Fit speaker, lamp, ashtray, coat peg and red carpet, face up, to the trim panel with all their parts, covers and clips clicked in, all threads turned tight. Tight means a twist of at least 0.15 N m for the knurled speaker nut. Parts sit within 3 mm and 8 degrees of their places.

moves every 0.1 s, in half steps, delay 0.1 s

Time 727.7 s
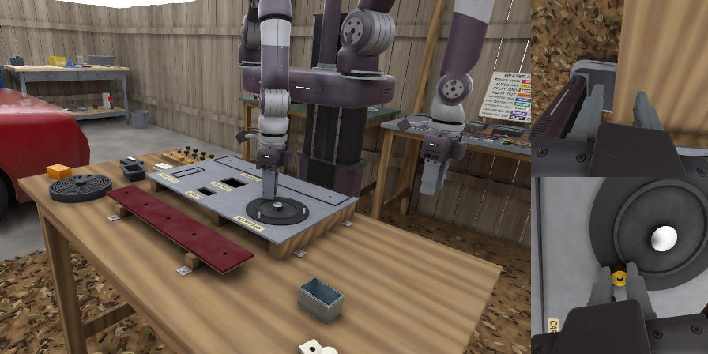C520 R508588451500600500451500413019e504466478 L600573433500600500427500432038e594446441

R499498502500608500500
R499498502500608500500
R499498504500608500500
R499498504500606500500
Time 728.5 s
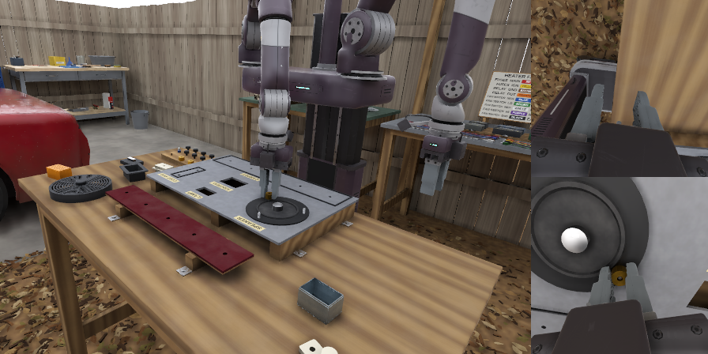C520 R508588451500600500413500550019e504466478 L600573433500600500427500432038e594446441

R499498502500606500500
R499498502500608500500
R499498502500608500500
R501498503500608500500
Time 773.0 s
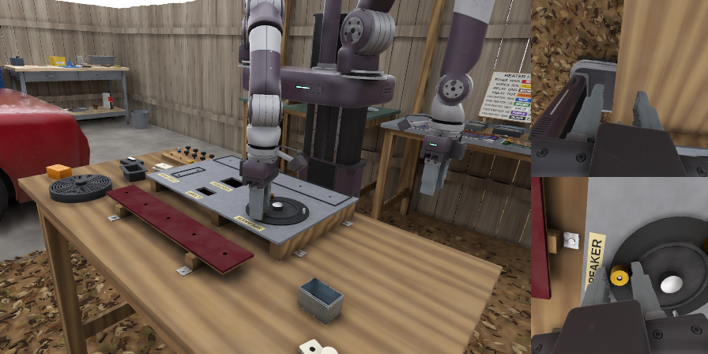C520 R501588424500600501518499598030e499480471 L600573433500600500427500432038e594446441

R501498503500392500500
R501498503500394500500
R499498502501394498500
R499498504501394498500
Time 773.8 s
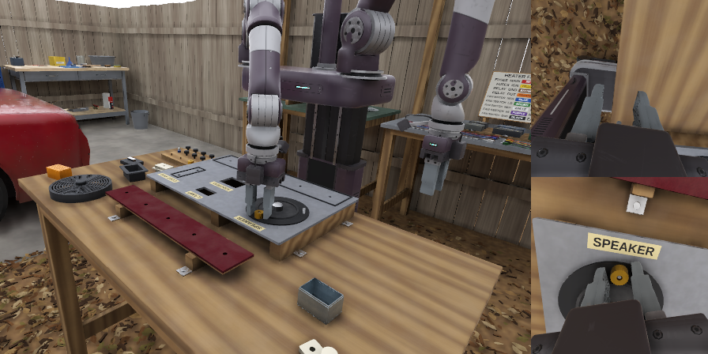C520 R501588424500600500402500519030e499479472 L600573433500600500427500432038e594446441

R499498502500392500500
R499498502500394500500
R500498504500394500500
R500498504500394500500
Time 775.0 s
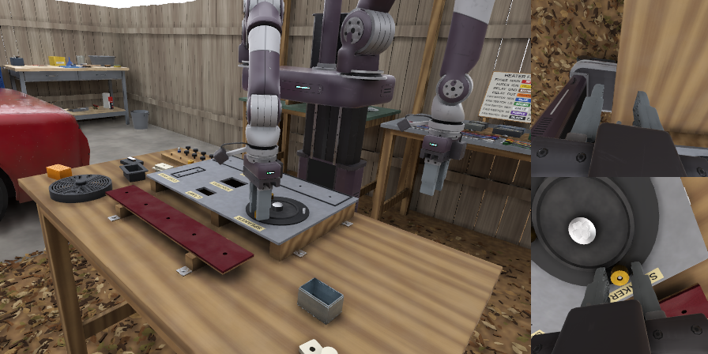C520 R501588424500600500557500418030e499479471 L600573433500600500427500432038e594446441

R499498502500400500500
R499498502500436500500
R501498503500474500500
hold
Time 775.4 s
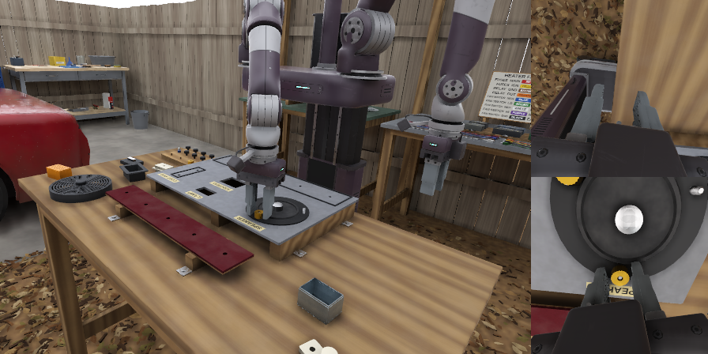C520 R501588424500600500592500462030e499479471 L600573433500600500427500432038e594446441

hold
R499498504500502500471
hold
hold
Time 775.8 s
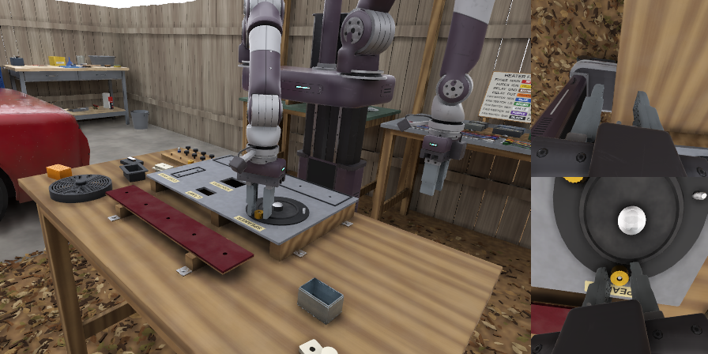C520 R501588424500600500592500462019e499479471 L600573433500600500427500432038e594446441

hold
R499498502500506500500
R499498502498544499500
R499498502498584499500
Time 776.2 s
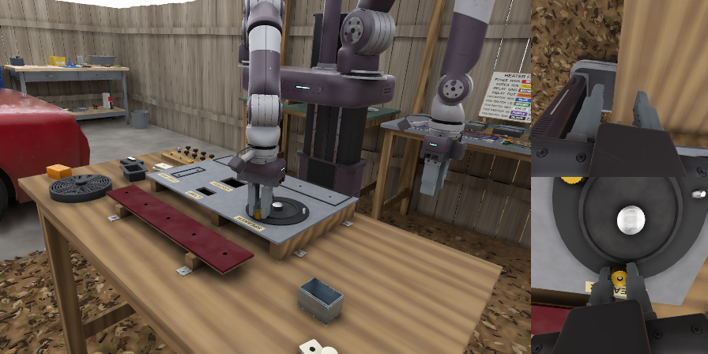C520 R501588424500600500587500451019e499479471 L600573433500600500427500432038e594446441

R499498502500604500500
R499498502500606500500
R499498502500606500500
R499498502500606500500
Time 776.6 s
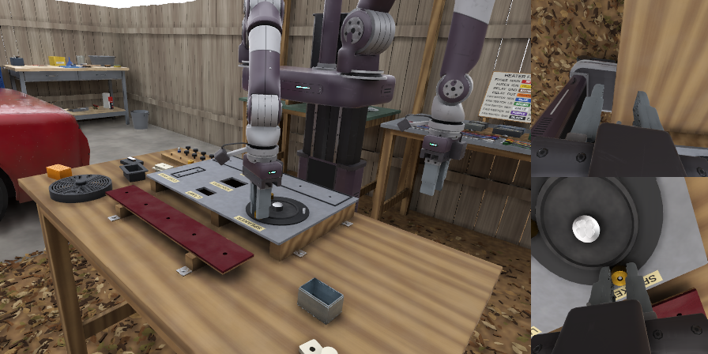C520 R502588424500600500528500404019e499479471 L600573433500600500427500432038e594446441

R499498504500606500500
R499498504500606500500
R499498504499608502500
R499498504499608502500
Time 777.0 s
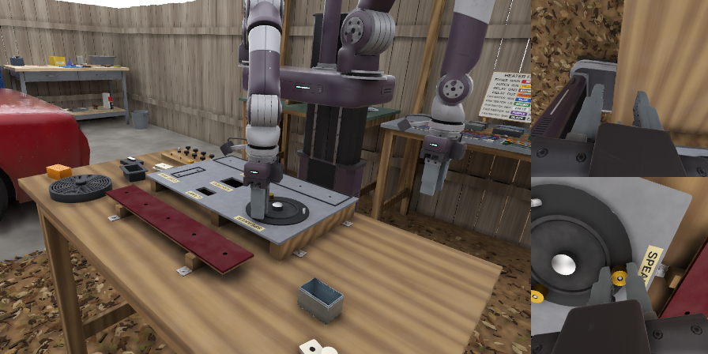C520 R501588424500600500452500412019e499479471 L600573433500600500427500432038e594446441

R499498504500608500500
R499498504500608500500
R499498504500606500500
R499498504500606500500
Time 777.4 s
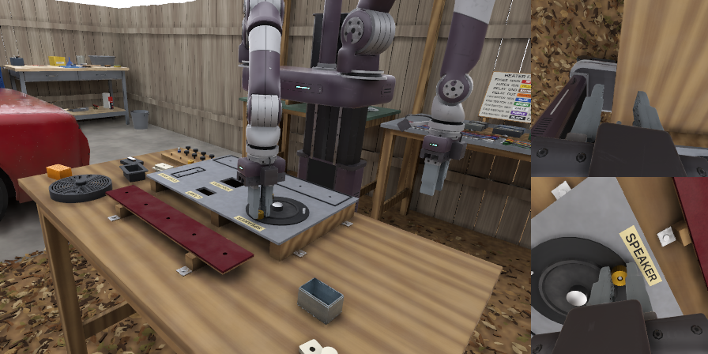C520 R501588424500600500404500472019e498479471 L600573433500600500427500432038e594446441

R499498504499606502500
R500498504499608502500
R500498504499608502500
R500498504500606500500
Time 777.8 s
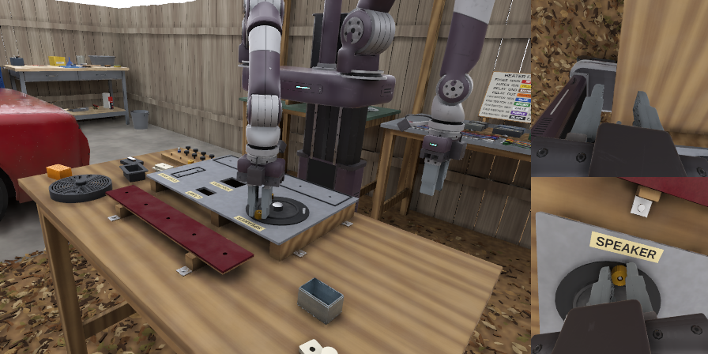C520 R501588424500600500412500548019e499479471 L600573433500600500427500432038e594446441

R500498504500608500500
R500498504500608500500
R500498504499608502500
R500498504499606502500
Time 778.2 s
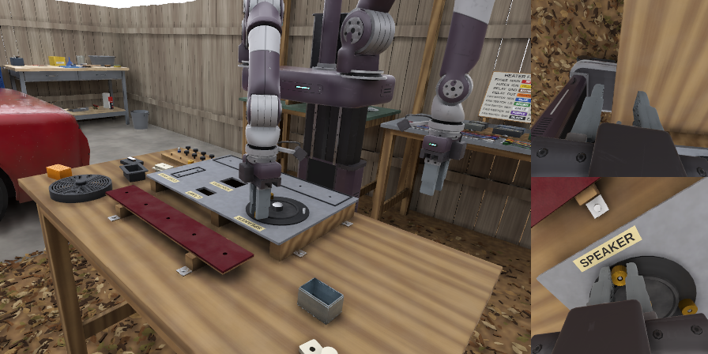C520 R501588424500600500472500596019e499479471 L600573433500600500427500432038e594446441

R500498504500606500500
R501498503500606500500
R501498503500606500500
R501498503498608499500
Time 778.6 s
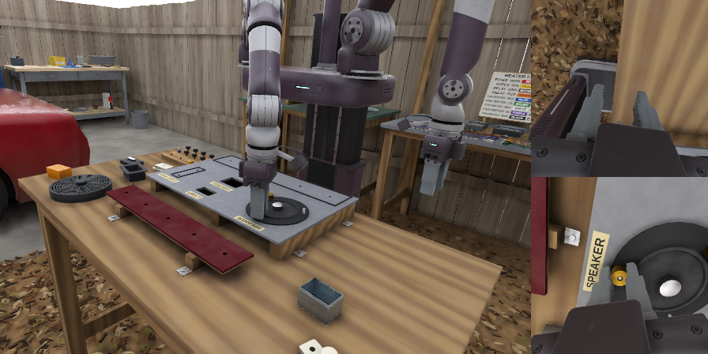C520 R501588424500600501547499588019e499480471 L600573433500600500427500432038e594446441

R501498503499608502500
R501498503499602502500
R501498503500564500500
R501498503498524499500
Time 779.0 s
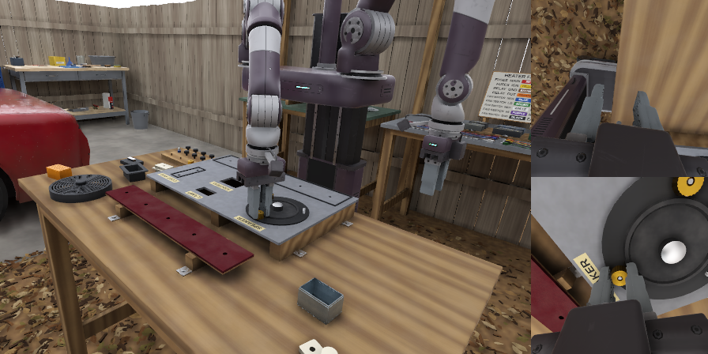C520 R501588424500600501592500540019e499480471 L600573433500600500427500432038e594446441

hold
hold
R499498502500500500511
hold
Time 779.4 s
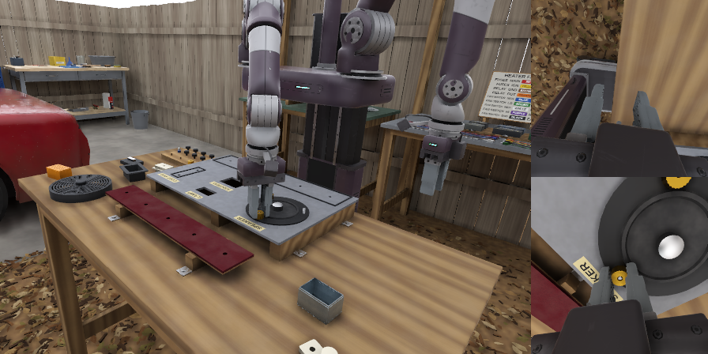C520 R501588424500600501592500538027e499480471 L600573433500600500427500432038e594446441

hold
hold
R501500503500492500500
R501498503500456500500
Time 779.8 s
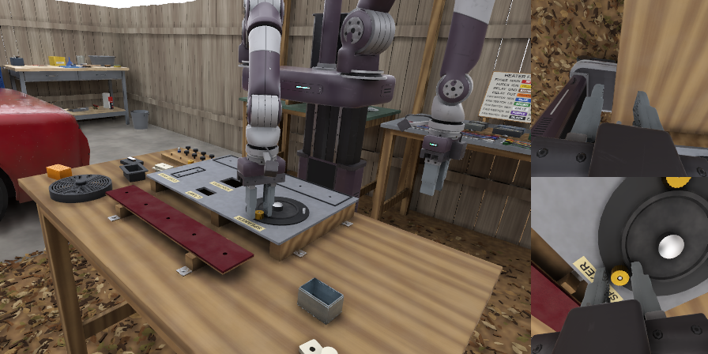C520 R501588424500600501592500540030e499480471 L600573433500600500427500432038e594446441

R499498502500416500500
R499498504500396500500
R499498504500394500500
R499498502501392498500
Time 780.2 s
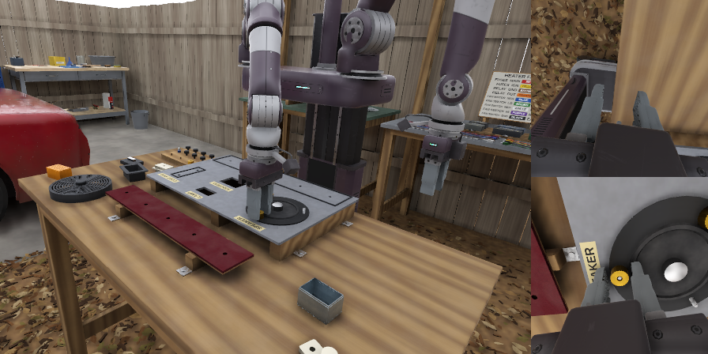C520 R501588424499600500546500589030e499480471 L600573433500600500427500432038e594446441

R499498502501392498500
R499498502500394500500
R501498503500394500500
R501498503500392500500
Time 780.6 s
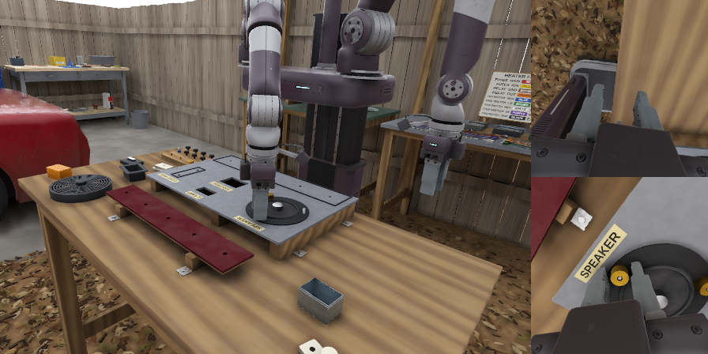C520 R501588424499600500470500595030e499480471 L600573433500600500427500432038e594446441

R499498502501392498500
R499498502501394498500
R499498504500392500500
R499500504500394500500
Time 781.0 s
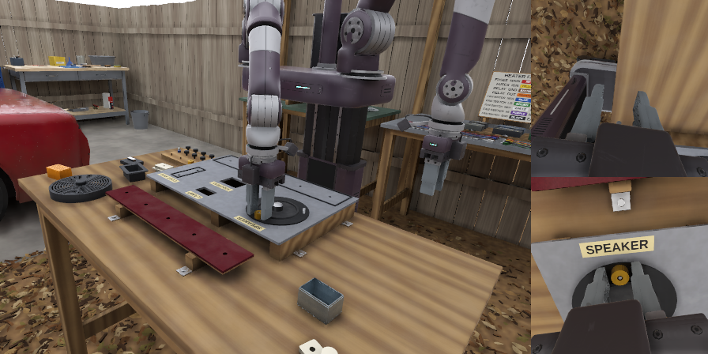C520 R501588424500600500411500546030e499479471 L600573433500600500427500432038e594446441

R501498503500394500500
R501498503500392500500
R499498502500392500500
R499498502500394500500
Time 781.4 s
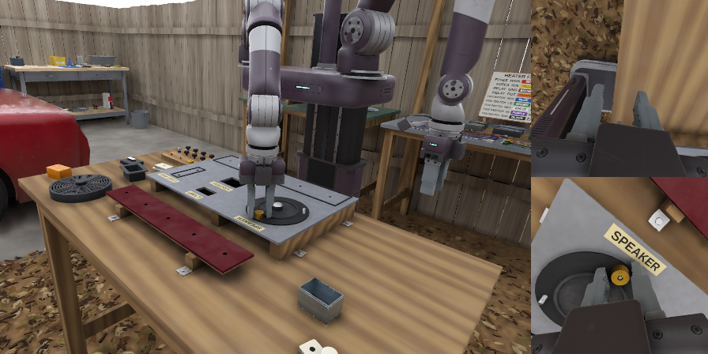C520 R501588424500600500405500470030e499479471 L600573433500600500427500432038e594446441

R499498502500392500500
R500498504500392500500
R499498504500394500500
R499498502500392500500
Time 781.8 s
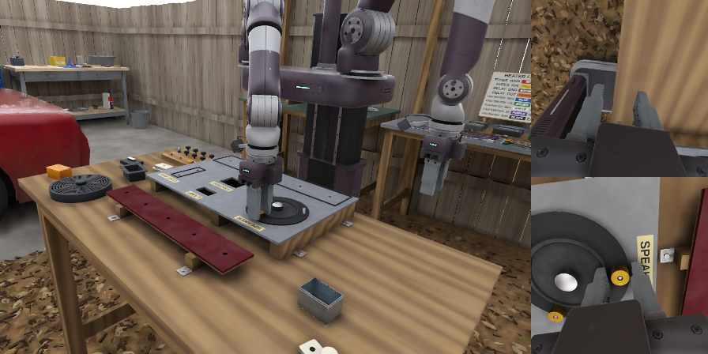C520 R501588424500600500454500411030e498479471 L600573433500600500427500432038e594446441

R499498502500392500500
R501498503500394500500
R501498503500392500500
R499498502500392500500
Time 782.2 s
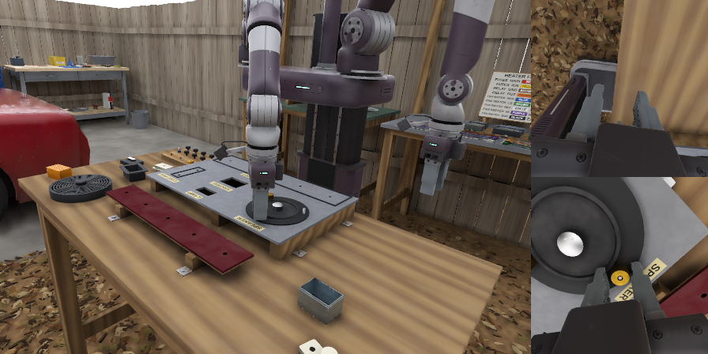C520 R501588424500600500530500405030e499479471 L600573433500600500427500432038e594446441

R499500504500392500500
R499500504500392500500
R499498502500400500500
R499498502500436500500
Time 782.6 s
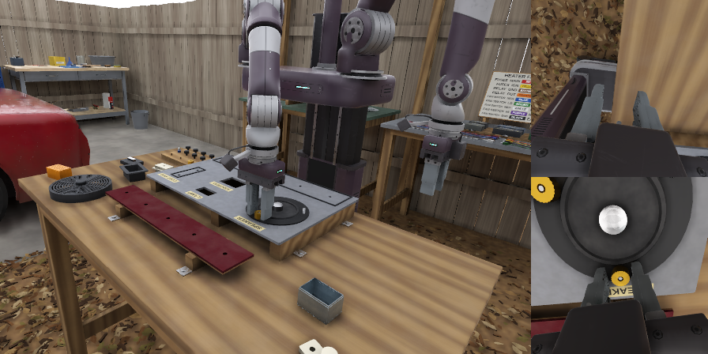C520 R501588424500600500588500453030e499480471 L600573433500600500427500432038e594446441

hold
hold
hold
R501498503500500500471
hold
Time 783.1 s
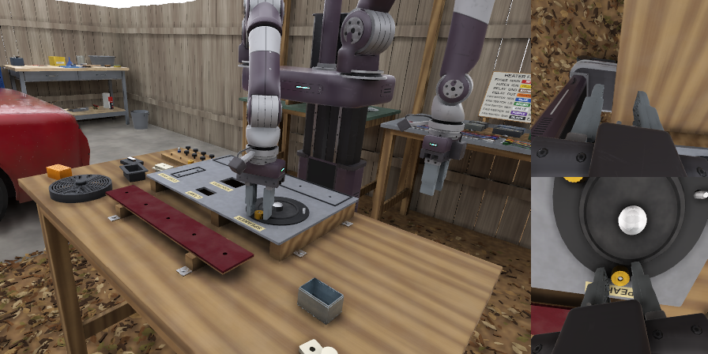C520 R501588424500600500592500462030e499480471 L600573433500600500427500432038e594446441

hold
R499498502
R499498502498522499500
R499498502498564499500
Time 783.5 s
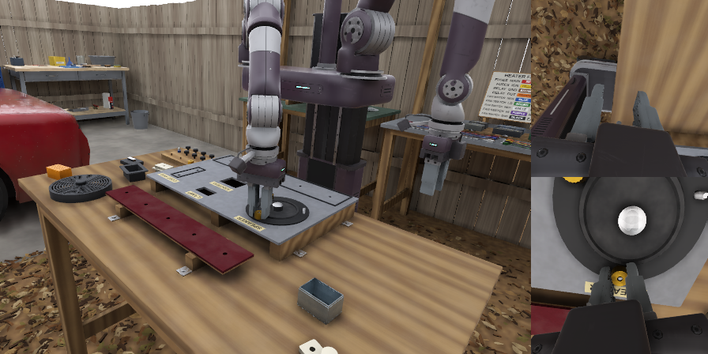C520 R501588424500600500592500461019e499480471 L600573433500600500427500432038e594446441

R499498502500594500500
R499498502500602500500
R499498502500604500500
R499498502500604500500
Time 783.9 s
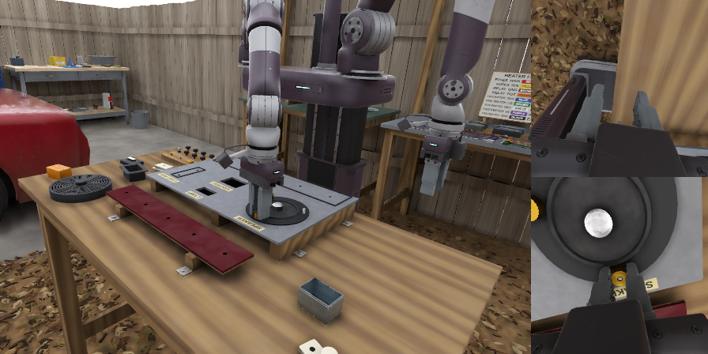C520 R501588424500600500548500412019e499480471 L600573433500600500427500432038e594446441

R499498502500604500500
R499498504500604500500
R499498504499604502500
R499498504499602502500
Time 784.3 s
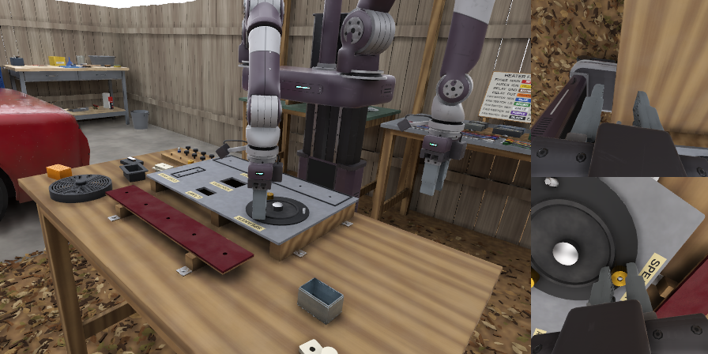C520 R501588424500600500474500403019e499480471 L600573433500600500427500432038e594446441

R499498504500604500500
R499498504500604500500
R499498504500604500500
R499498504499604502500
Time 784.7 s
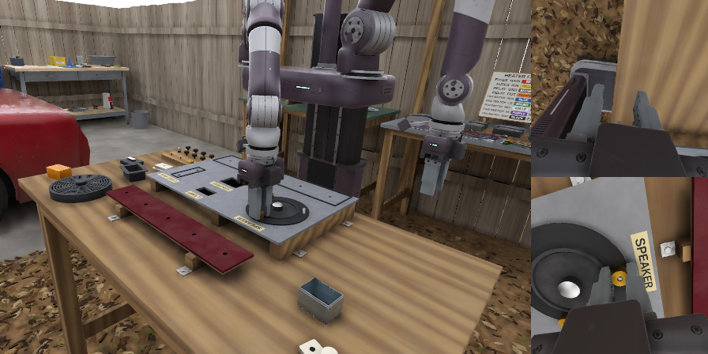C520 R501588424500600500415500448019e498480471 L600573433500600500427500432038e594446441

R499498504499606502500
R499498504500604500500
R500498504500604500500
R500498504499604502500
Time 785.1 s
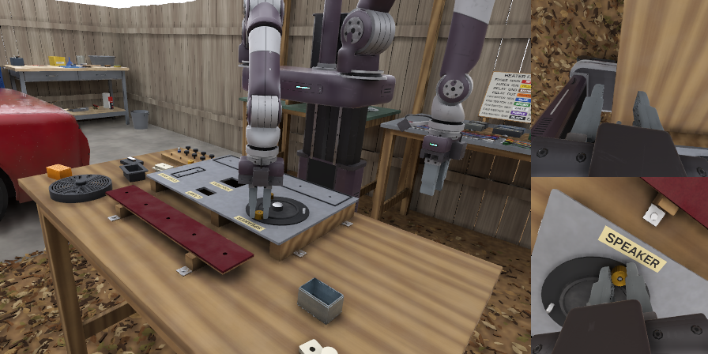C520 R501588424500600500402500522019e498480471 L600573433500600500427500432038e594446441

R500498504499604502500
R500498504500604500500
R500498504500580500500
R500498504500542500500
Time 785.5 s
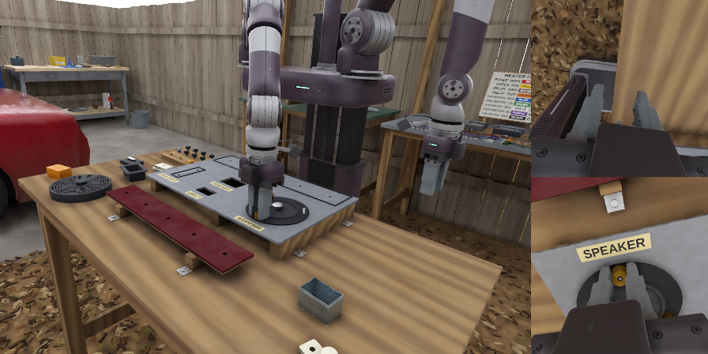C520 R501588424500600500442500582019e499480471 L600573433500600500427500432038e594446441

hold
hold
R499498504500502500519
hold
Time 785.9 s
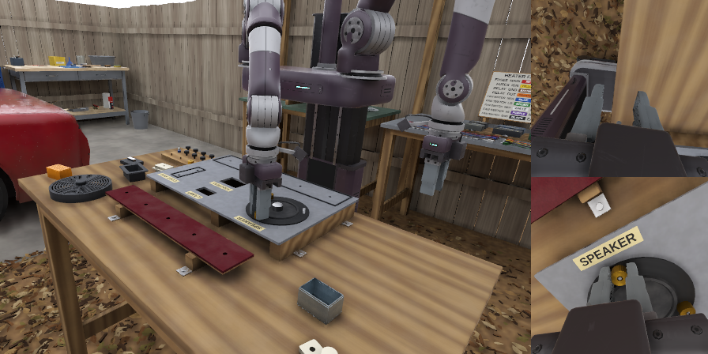C520 R501588424500600500451500587019e499480471 L600573433500600500427500432038e594446441

hold
hold
R501492503
R500474504
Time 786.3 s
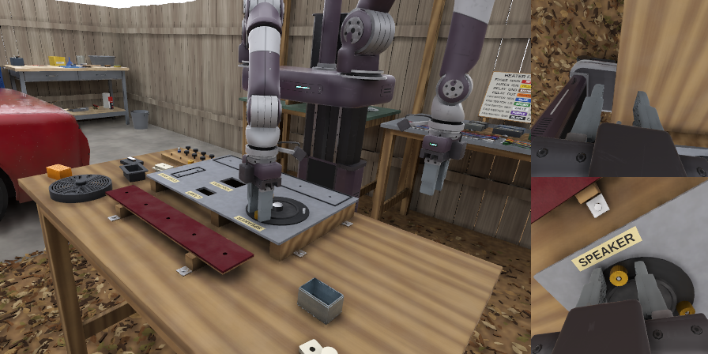C520 R501588424500600500451500587038e499479471 L600573433500600500427500432038e594446441

R496454511500496500500
R477454541500486500500
R462470573500474500500
R452486595500466500500
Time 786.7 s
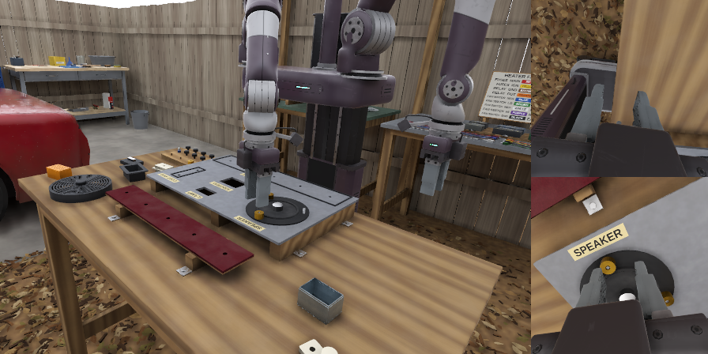C520 R497580432500600500443500582038e496467475 L600573433500600500427500432038e594446441

R449498600500464500500
R446504603502464501500
R447506602502464501500
R446506603502462501500
